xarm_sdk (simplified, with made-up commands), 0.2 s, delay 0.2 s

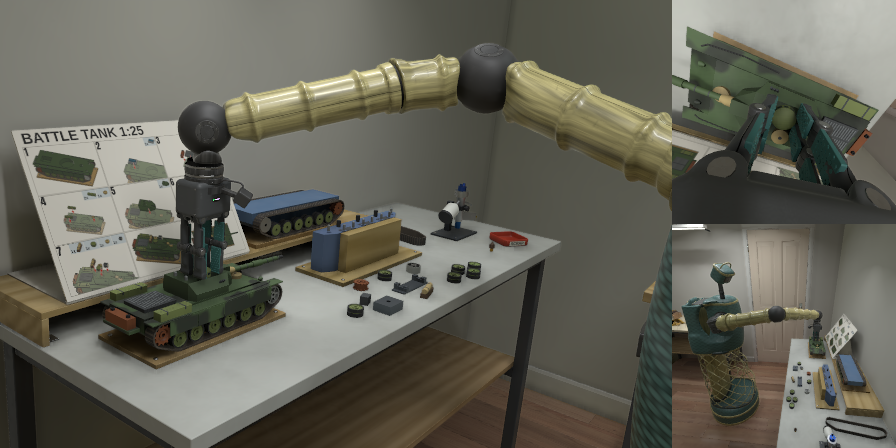R 896 -27 126, 1 0 -100, -3 100 0, 28. Camera 119 772 512, 52 -81 -26, -83 -55 7
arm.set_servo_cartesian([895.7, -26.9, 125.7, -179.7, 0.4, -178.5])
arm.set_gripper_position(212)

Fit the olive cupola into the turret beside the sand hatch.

arm.set_servo_cartesian([896.0, -27.1, 124.3, -179.9, 0.0, -178.5])
arm.set_gripper_position(326)
